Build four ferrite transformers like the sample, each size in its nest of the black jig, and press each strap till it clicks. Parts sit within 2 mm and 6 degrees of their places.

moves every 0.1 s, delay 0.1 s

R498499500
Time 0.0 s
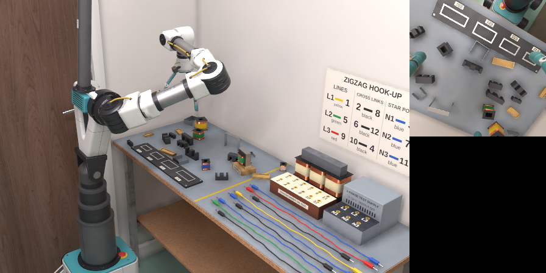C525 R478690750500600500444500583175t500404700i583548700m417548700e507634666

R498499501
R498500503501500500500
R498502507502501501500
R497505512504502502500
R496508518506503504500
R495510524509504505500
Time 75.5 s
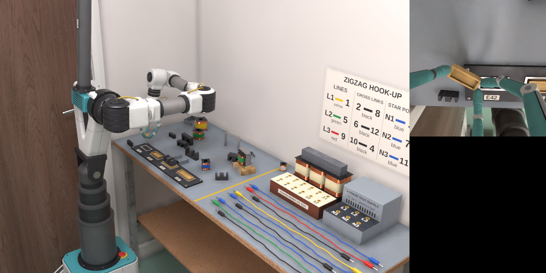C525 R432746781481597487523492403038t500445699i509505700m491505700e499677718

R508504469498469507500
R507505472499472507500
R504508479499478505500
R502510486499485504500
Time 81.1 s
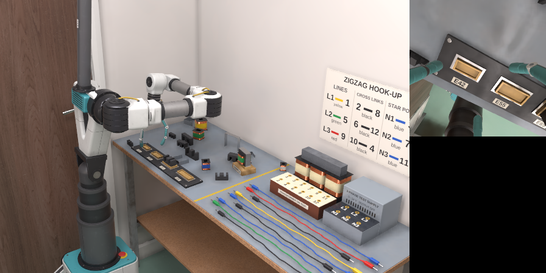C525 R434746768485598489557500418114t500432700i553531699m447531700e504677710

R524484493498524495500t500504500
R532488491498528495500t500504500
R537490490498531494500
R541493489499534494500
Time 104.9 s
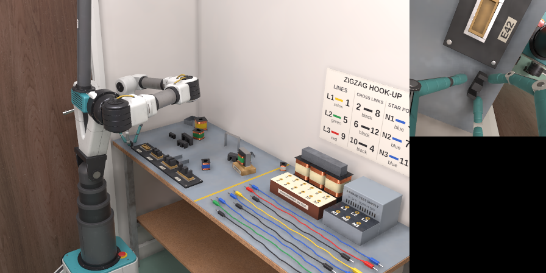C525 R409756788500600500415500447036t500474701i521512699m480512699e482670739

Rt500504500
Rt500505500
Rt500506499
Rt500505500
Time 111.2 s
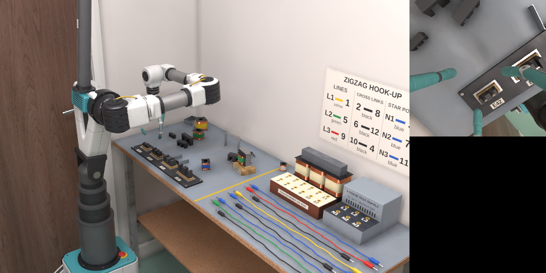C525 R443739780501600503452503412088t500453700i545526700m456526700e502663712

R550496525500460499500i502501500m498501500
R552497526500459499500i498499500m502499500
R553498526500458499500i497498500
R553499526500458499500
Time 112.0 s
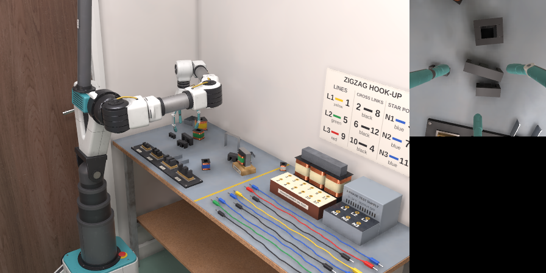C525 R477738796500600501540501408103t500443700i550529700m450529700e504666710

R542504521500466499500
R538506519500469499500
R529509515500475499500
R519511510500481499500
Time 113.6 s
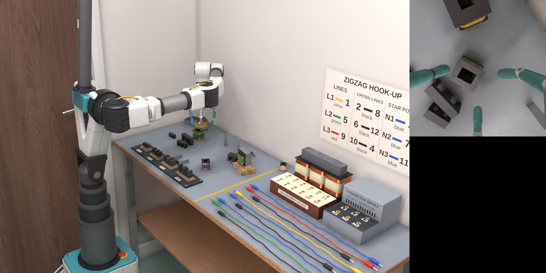C525 R497743806500600500582500443078t500444700i535520700m465520700e501669716

Ri494496500m506496500
Ri494496500m506497500
Ri494496500m506497500
Ri494497500m506497500
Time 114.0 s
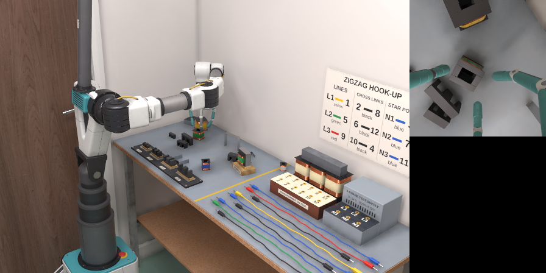C525 R497743806500600500582500443068t500444700i528516700m472516700e501669716

Ri495497500m506497500
Rm504497500
hold
R499503500
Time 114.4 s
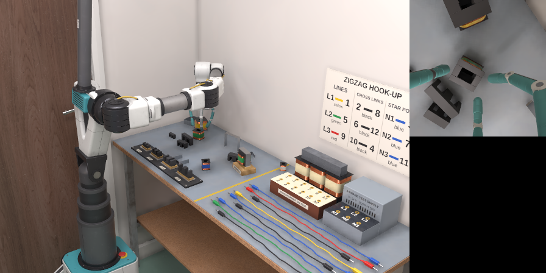C525 R497743806500600500582500443058t500444700i522512700m478512700e501669716

R498511500500499499500
R498518499
R498520499
R499516500
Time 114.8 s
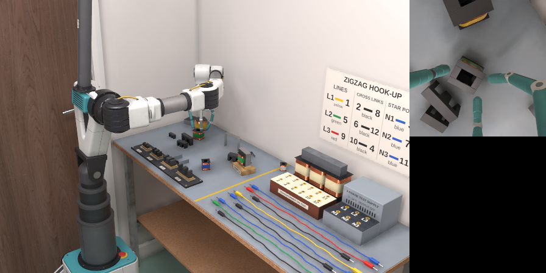C525 R497747805500600500583500444058t500444700i522512700m478512700e501671716

R499510500
hold
hold
hold
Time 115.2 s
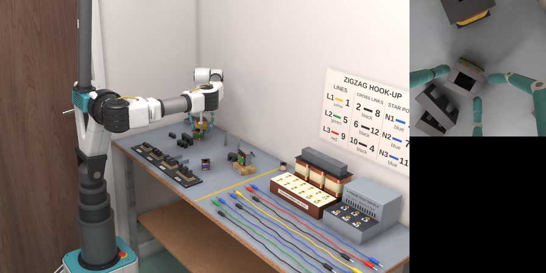C525 R497751805501600500583500444058t500444700i522512700m478512700e501673716

hold
Rt500511500i494497500m506497500
hold
Rt500511500i494497500m506497500
Rt500511499i493495499m506496499
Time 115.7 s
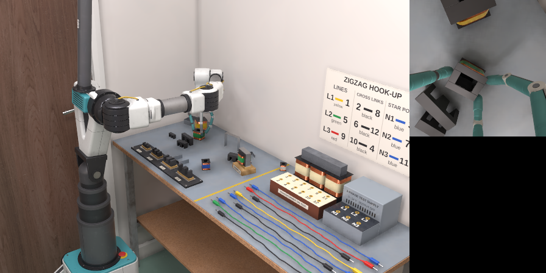C525 R497751805501600500583500444048t500450700i517511700m483511700e501673716

Rt500511499i493494498m507494498
Rt500511499i493491497m507492498
Rt500511499i494490497m506490497
Ri494488497m506488497
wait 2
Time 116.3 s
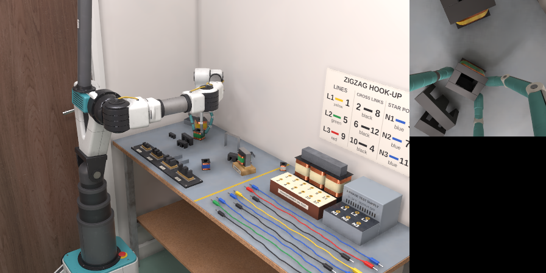C525 R497751805501600500583500444043t500451700i515510700m485510700e501673716

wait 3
R499497500
R498491500499498500500
R498483499499496500500
R496474497499493499500
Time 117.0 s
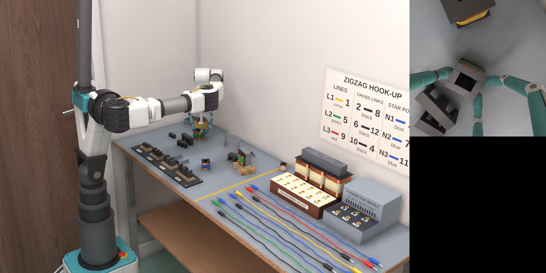C525 R497750805501600500583499444043t500450700i515509700m485509700e501673716

R495468493499489498500
R492464488499486497500
R489464481498484497500
R485467474498483497500e508478483
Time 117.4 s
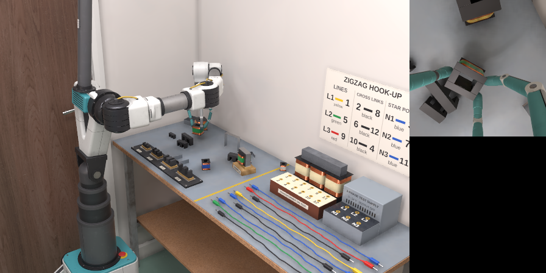C525 R496741803502600499589497454043t500450700i515509700m485509700e501668715

R482472467498482498500
R479477461497481498500
R477483457497480498500
R475487453496479497500
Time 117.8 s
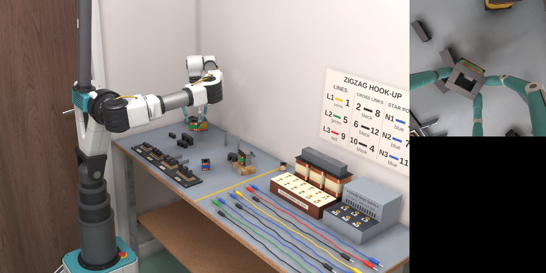C525 R492732794506600498596494473043t500450700i515509700m485509700e505661707

R473491450496479497500
R472494448495478497500
R471496446495477497500
R471498445494476498500
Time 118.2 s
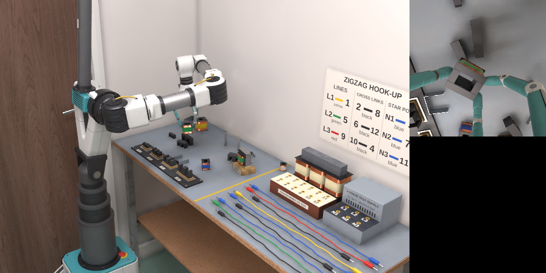C525 R483729775511599496599488500043t500450700i515508700m485508700e509657695

R471499445494477498500
R472500447494477498500
R473500449494478498500e505495477
R474501451493479498500e504495481
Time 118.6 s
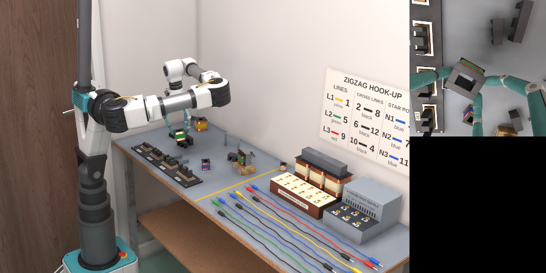C525 R475729759515599494596486524043t500450700i515508700m485508700e511656688

R475502453493480498500e503496484
R476505457494482499500e502501487
R479507461494483499500e502502489
R484510470495487499500
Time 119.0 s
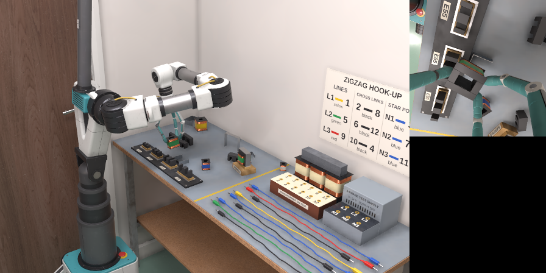C525 R467730743520598492587486547043t500450700i515508700m485508700e512655683

R489512480496491499500
R493509490497495500500
hold
hold
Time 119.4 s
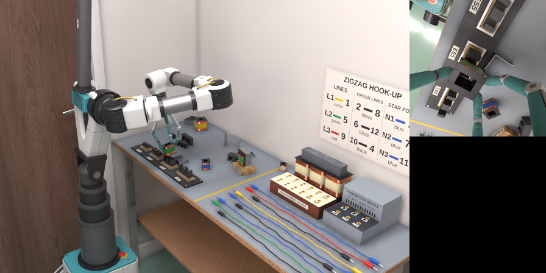C525 R464734735522597490581488558043t500450700i515508700m485508700e512656682

hold
hold
R498501500
R498503500500499500500
R498505500
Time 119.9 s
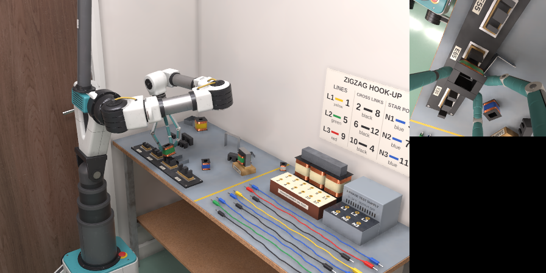C525 R463734735522597490580488558043t500450700i515508700m485508700e512657683

R499505501500499501500
R499504501
R499503500
R499502500
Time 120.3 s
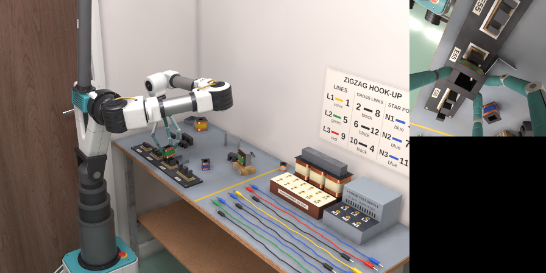C525 R463736735521597490580489559043t500450700i515508700m485508700e512658682

R498502500
R498501501
R497500502
hold
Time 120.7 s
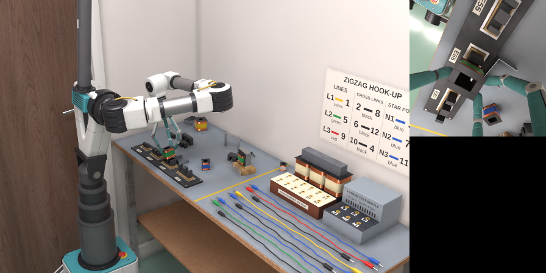C525 R463738735521597490580489559043t500450700i515508700m485508700e512659682

R497499502
hold
R498500501
R499500501
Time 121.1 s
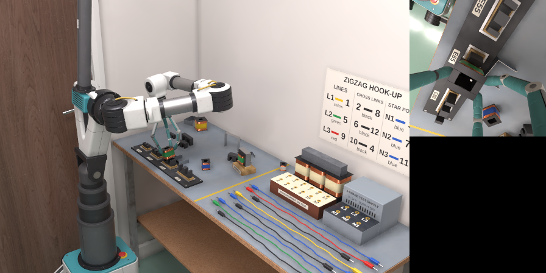C525 R463738735521597490580489559043t500450700i515508700m485508700e512659683

R500499501
hold
R501498501500500501500
R503499500503500506500
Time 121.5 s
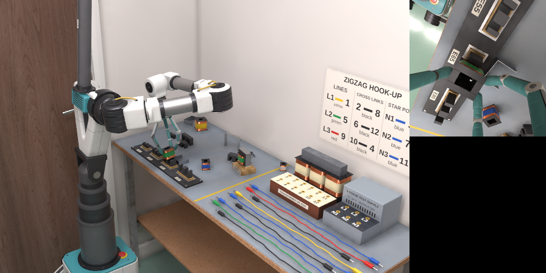C525 R463738736521597490580489559043t500450700i515508700m485508700e512659683

R506501498506499511500
R509503495508499516500
R510504494509499517500
R507505496507499513500
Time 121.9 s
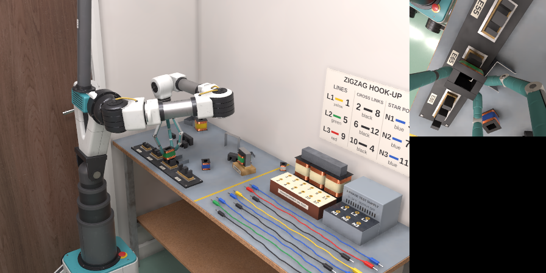C525 R464739735511599495580494560043t500450700i514508700m485508700e514663672

R503507497
R499507500
R498508500
R498507501500501500500
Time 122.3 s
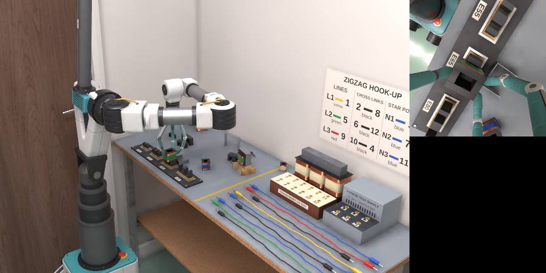C525 R466742734500600501580500560043t500450700i514508700m485508700e515668660

R499506500
R499504500
hold
hold
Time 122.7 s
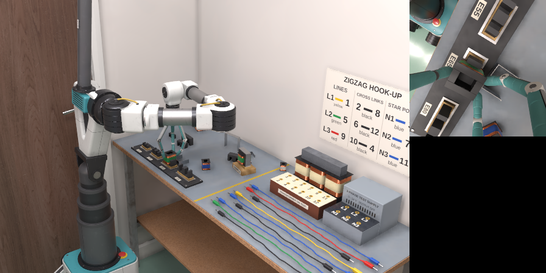C525 R466744735499600501580500559043t500450700i514508700m485508700e514669660

hold
Rt500510499i499500499m501499499
Rt500503500i499500500m501500500
R499497500t500499500i500499500m500499500
R499496501t500498500i501499500m499499500
R499490501t500498500i502499500m498499500
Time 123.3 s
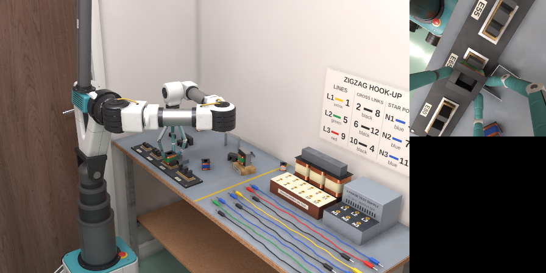C525 R466744734499600501581500559045t500449700i515510700m485510700e515669660

R500484500t500498500i503500500m497500500
R508480499499504500500t500494500i506503499m494503499
R519480497499508500500t500489500i514508499m486508499e498490482
R533485495499513500500t500486500i522513500m478513500e497492472
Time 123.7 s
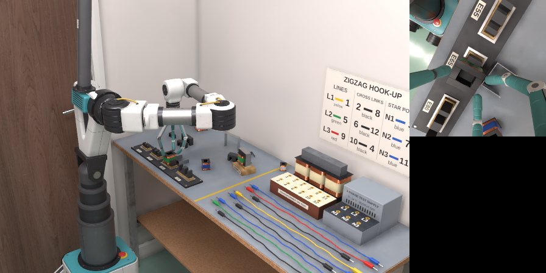C525 R467740734499600501581500559053t500445700i519511700m481511700e514668659

R544490493500516500500t500486500i526515500m474515500e495496466
R552495492500518500500t500493500e495501462
R557498492500519499500t500499499m492505499e494501466
R557501492500520499500t500503500
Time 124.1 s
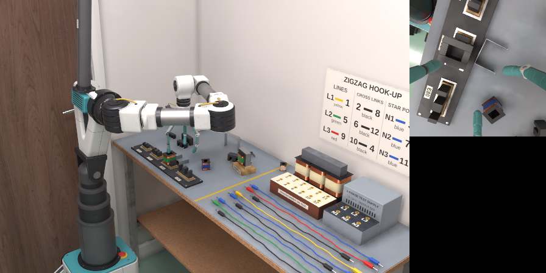C525 R479737732499600501590501545107t500428700i547527700m453527700e513666650

R555504492500520499500t500503500
R548511493500518499500t500504500
R540516494500516499500t500504500
R527518496500512499500t500504500
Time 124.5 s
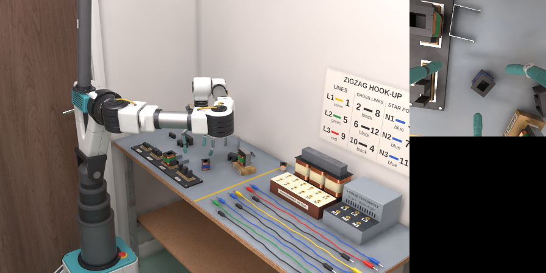C525 R498738730499600501597501524108t500432700i549528700m452528699e512667642

R515518498500508499500t500504500
R505512499t500504500
R501506500500502499500t500504500
Rt500504500
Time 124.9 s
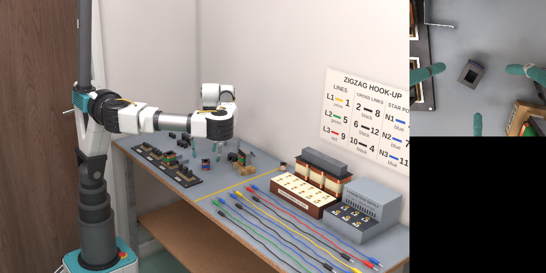C525 R505744729500600500599500513104t500437699i549528700m452528699e511669640

Rt500504500
Rt500504500
hold
Rt500510500i492495500m508495500
hold
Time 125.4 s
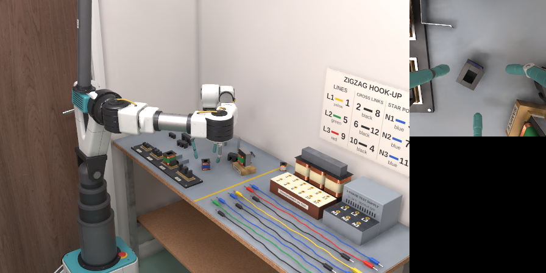C525 R506745729500600501599500512100t500444699i549528700m452528699e511670640

Rt500509500i492495500m508496500
Rt500506500i492496500m507496500
Ri493496500m506496500
Rt500502500i493496500m506497500
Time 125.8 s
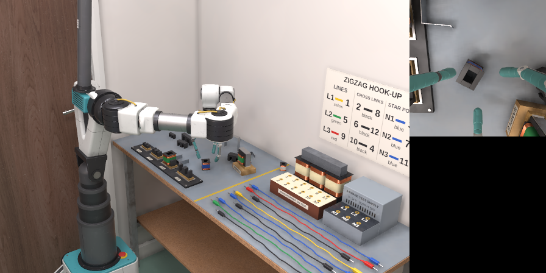C525 R506745729500600501599500512076t500455700i539522700m462522699e511670640

Ri494497500m505497500
Ri494497500m505497500
Ri494497500m505497500
Ri494497500m505497500
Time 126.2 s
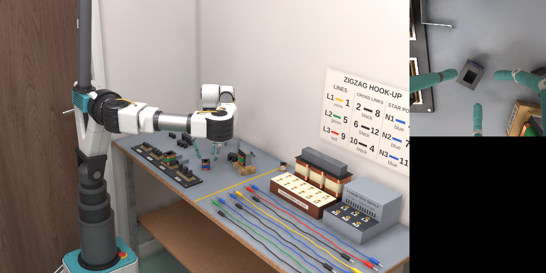C525 R506745729500600501599500512063t500457700i530518700m469518699e511670640

Ri494497500m505497500
Ri495497500m505497500
Rm505497500
Rm504498500
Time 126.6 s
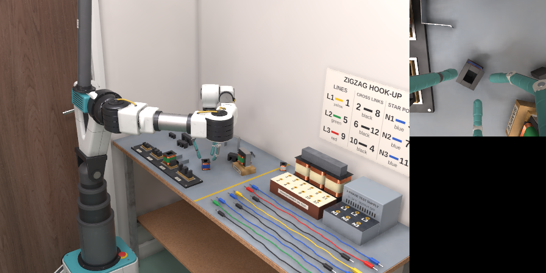C525 R506745729500600501599500512053t500457700i523514700m475514699e511670640

R499500501
R498507501499500500500
R498514501
R498519500
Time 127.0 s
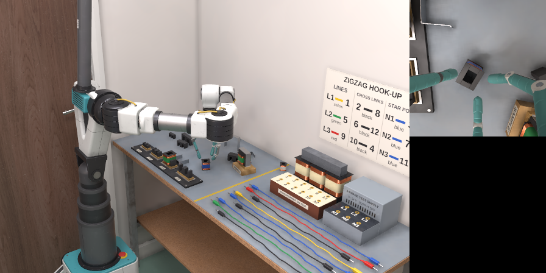C525 R506745729500600500599500512049t500457700i521513700m479512699e511670640

R498518500
R499513500
hold
hold
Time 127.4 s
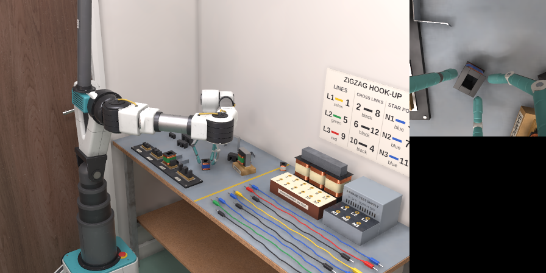C525 R505752729500600500599500512049t500457700i521513700m479512699e511673641

hold
hold
Rt500507500i495497500m504498501
hold
Rt500507500i495497500m505497500
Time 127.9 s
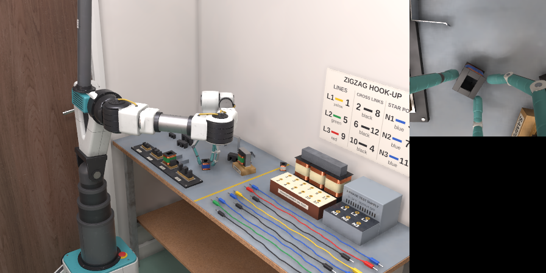C525 R505752729500600500599500512042t500461700i519511700m481511700e511673641

Rt500507500i496497500m505497500
Rt500507499i495496499m506496499
Ri494495499m506494498
Ri494493498m506493497
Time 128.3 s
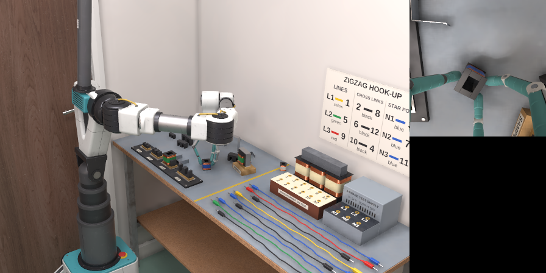C525 R505752729500600500599500512035t500464700i515510700m485510701e511673641

Ri494492497m505492497
Ri496492497m504491497
Ri496491497
hold
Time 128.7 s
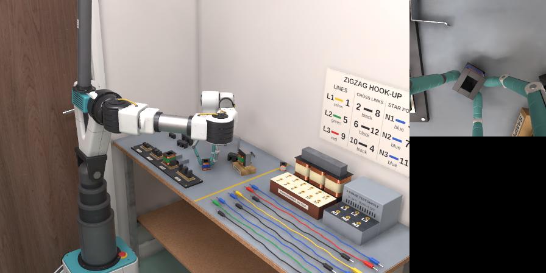C525 R506752729500600500599500512033t500462700i513508699m487507699e511673641

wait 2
R498497500
R498492500499502500500
R498484501499504500500
R496476502498507500500
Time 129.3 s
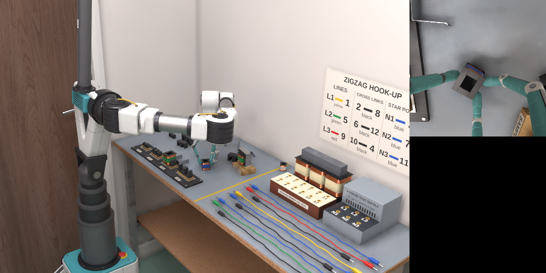C525 R505752728500600499599500511033t500461700i513507699m487507699e511672641

R492470504497510499500
R487468506496513499500e503484513
R481468509496515499500
R473471511496517499500
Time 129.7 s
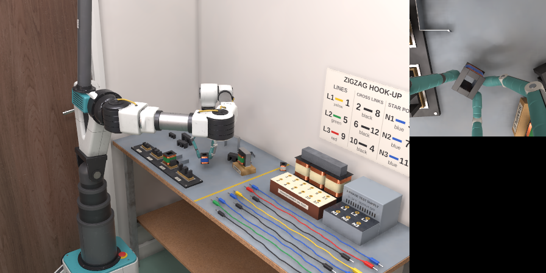C525 R504744729500600497600500501033t500461700i513507699m487507699e512669643

R467474514496518499500
R462479516495518498500
R457484519495519498500
R454488520495520498500
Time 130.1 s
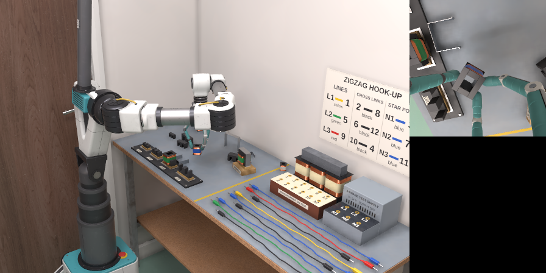C525 R494735733501600492598498482033t500461700i513507699m487507699e514664653

R451491521495521497500e501490546
R449495522495522497500e498490551
R447498522494523496500
R448499522495523496500
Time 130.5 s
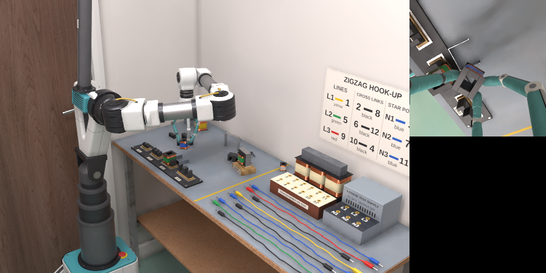C525 R479732740501599486591493460033t500461700i513507699m487507699e514661669

R449500522495522496500
R452501521496521496500
R454502520496520496500
R457504518496518496500
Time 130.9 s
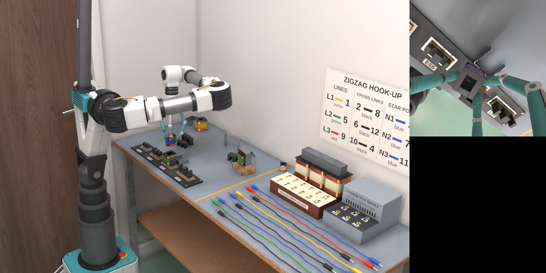C525 R463733746502598480578486439033t500461700i513507699m487507699e511659688

R461506516496517496500
R470509512497513497500
R480511509498510497500
R489508504
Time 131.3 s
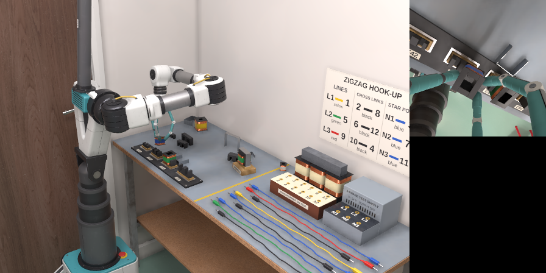C525 R450735752502597475564480426033t500461700i513507699m487506699e506659703

hold
hold
hold
hold
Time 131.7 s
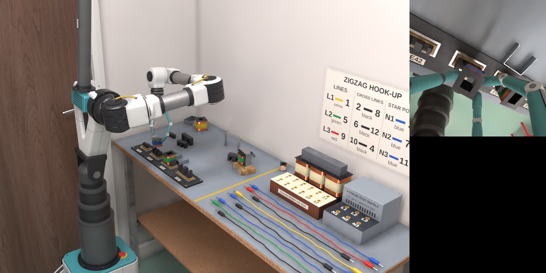C525 R448737753502597474560478423033t500461700i513507699m487506699e505660706

R499502500501500501500
R499504500502500501500
R499506499503500502500
R499506499
R499505499502499501500
